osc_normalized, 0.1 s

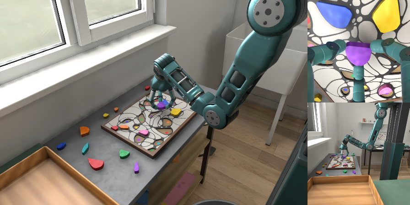R 459 -104 845, 0 0 -100, -68 74 0, 42, tips 0 -30 152, 25 14 152, -25 15 152. Base. Camera -17 576 1447, 49 -65 -58, -80 -60 -1

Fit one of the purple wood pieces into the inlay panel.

[-0.022, 0.151, 0.001, 0.001, -0.002, 0.097, 0.63, 0.000, 0.000, 0.000, 0.000, 0.000, 0.000, 0.000, 0.000, 0.000, 0.000, 0.000, 0.000]
